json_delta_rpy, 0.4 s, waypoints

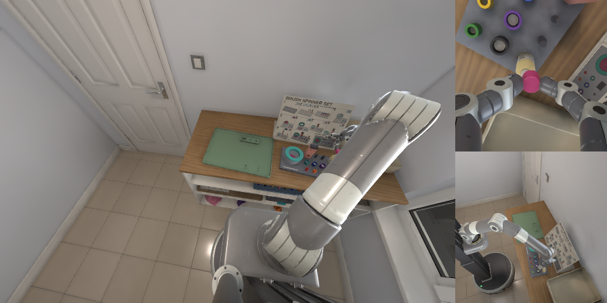R 585 -410 1008, 3 2 -100, 94 35 3, 16, tips 0 -21 175, 30 95 176, 0 19 177, -30 104 173. Base. Camera 11 165 1724, 56 7 -83, 13 -99 0

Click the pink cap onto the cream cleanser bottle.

{"arm": {"position": {"x": -4.9, "y": -15.3, "z": -22.5}, "rotation": {"roll": -0.4, "pitch": -0.2, "yaw": 0.0}, "grip": 0.01, "thumb": {"thumb_x": 0.0, "thumb_y": 21.6, "thumb_z": -9.3}, "index": {"index_x": 0.0, "index_y": -0.2, "index_z": 0.1}, "middle": {"middle_x": 0.0, "middle_y": -33.1, "middle_z": -16.5}, "ring": {"ring_x": 0.0, "ring_y": 3.7, "ring_z": -2.5}}}
